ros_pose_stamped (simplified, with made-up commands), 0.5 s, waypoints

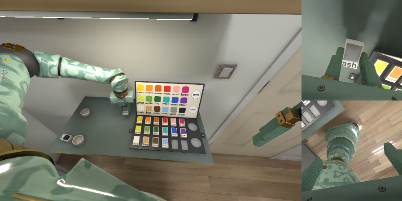R 294 -186 346, 0 0 -100, 0 -100 0, 110. L 427 330 69, 0 0 -100, 48 -87 0, 29. Base. Head 24 46. Camera 112 33 565, 63 28 -72, 41 -91 0
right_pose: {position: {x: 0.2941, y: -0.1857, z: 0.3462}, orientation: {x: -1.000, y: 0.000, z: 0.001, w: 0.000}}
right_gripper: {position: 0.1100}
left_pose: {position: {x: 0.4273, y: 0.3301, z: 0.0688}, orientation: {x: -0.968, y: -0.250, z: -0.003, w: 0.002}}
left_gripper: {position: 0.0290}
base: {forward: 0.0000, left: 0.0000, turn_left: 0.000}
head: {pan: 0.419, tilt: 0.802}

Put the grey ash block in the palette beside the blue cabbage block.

right_pose: {position: {x: 0.2943, y: -0.1860, z: 0.3461}, orientation: {x: -1.000, y: 0.000, z: 0.001, w: 0.000}}
left_pose: {position: {x: 0.3703, y: 0.1505, z: 0.0697}, orientation: {x: -0.978, y: -0.207, z: -0.002, w: 0.001}}
left_gripper: {position: 0.0010}
base: {forward: 0.0001, left: 0.0001, turn_left: 0.000}
head: {pan: 0.417, tilt: 0.802}
